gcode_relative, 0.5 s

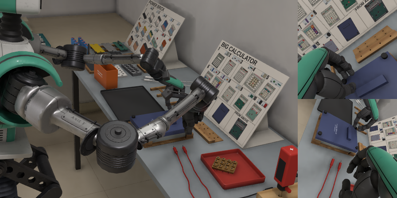R 537 -232 937, -1 0 -100, 33 94 0, 5, tips 17 33 106, 18 61 108, 7 44 74, -10 40 66, -22 39 59. L 624 21 890, 0 0 -100, -100 0 0, 13, tips 15 -32 125, 24 -60 126, 6 -61 126, -10 -40 66, -21 -39 60. Base. Camera -77 -1232 1618, 39 81 -44, 91 -41 5

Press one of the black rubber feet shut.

T1 G91 G1 X-24.7 Y-66.1 Z6.2 A0.0 B-0.1 C-0.1 S4.9
T2 G91 G1 X24.1 Y29.8 Z-20.5 A0.0 B0.0 C0.0 S0.0
T2 M100 (thumb) 0.2 -3.5 -0.2
T2 M100 (index) 0.0 1.7 -1.2
T2 M100 (middle) 0.0 3.3 -0.2
T2 M100 (ring) -1.0 0.0 0.0
T2 M100 (little) 0.2 -1.0 0.3
